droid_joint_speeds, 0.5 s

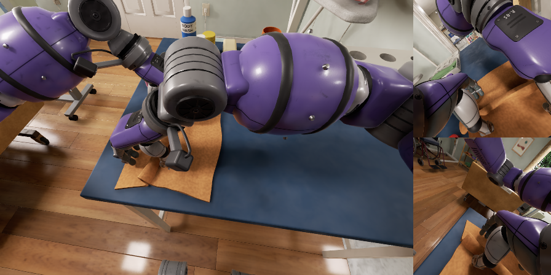R joints 113 14 -84 119 70 -63 16, 345 150 27, 0 0 -100, 2 100 0, 48, tips 15 15 124, 21 78 125, 4 79 125, -12 79 121. L joints 92 49 -50 108 97 -80 -41, 474 121 28, 0 0 -100, 2 100 0, 62, tips 15 -8 124, 21 -85 125, 4 -85 125, -13 -86 122. Torso joints 265. Base. Head 8 56. Camera 198 10 354, 55 8 -83, 14 -99 0

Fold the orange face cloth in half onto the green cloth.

[-0.02, 0.00, -0.02, 0.00, -0.03, 0.01, 0.00, 0.50, 0.000, 0.000, 0.000, 0.000, 0.000, 0.000, 0.000, 0.000, 0.000, 0.000, 0.000, 0.000, -0.03, 0.00, -0.01, 0.00, -0.02, 0.02, -0.02, 0.35, 0.000, 0.000, 0.000, 0.000, 0.000, 0.000, 0.000, 0.000, 0.000, 0.000, 0.000, 0.000, 0.000, 0.000, 0.000, 0.000, 0.00, 0.00]
